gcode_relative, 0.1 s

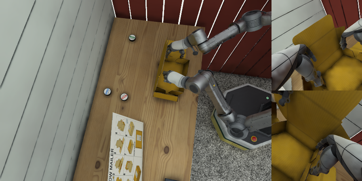R 732 86 91, 0 9 -100, 95 30 3, 75, tips 11 8 135, 24 100 136, 7 100 134, -11 105 131. L 685 275 169, 23 -11 -97, -97 3 -24, 24, tips 15 -23 122, 17 -79 124, 7 -47 80, -11 -44 71. Base. Camera 570 771 1388, 21 -27 -94, -89 -44 -7

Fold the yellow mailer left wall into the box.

T1 G91 G1 X-0.1 Y0.0 Z1.3 A0.0 B0.0 C0.0 S93.1
T1 M100 (thumb) 1.1 5.5 -0.3
T1 M100 (index) 0.0 -5.5 0.3
T1 M100 (middle) 0.0 -3.6 0.1
T1 M100 (ring) 0.0 -5.2 0.0
T2 G91 G1 X0.0 Y0.0 Z0.0 A0.0 B0.0 C0.0 S23.9
